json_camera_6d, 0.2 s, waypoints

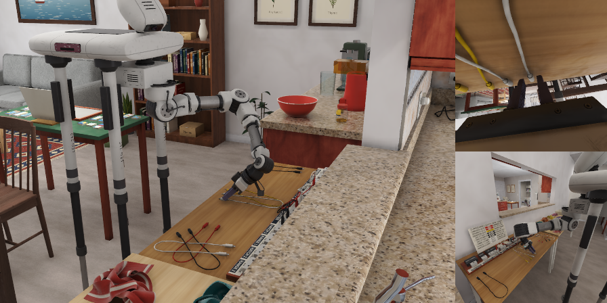R -4 188 1944, -68 62 41, -26 32 -91, 24. Base. Camera 1564, -1 -94 -33
{"arm": {"position": [-0.004, 0.188, 1.944], "rotation": [0.692, 0.720, 0.060, -0.255, 0.322, -0.912], "gripper": 0.024}, "base": [0.000, 0.000, 0.000]}

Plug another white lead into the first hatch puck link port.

{"arm": {"position": [-0.008, 0.195, 1.947], "rotation": [0.692, 0.719, 0.061, -0.254, 0.322, -0.912], "gripper": 0.024}, "base": [0.000, 0.000, 0.000]}
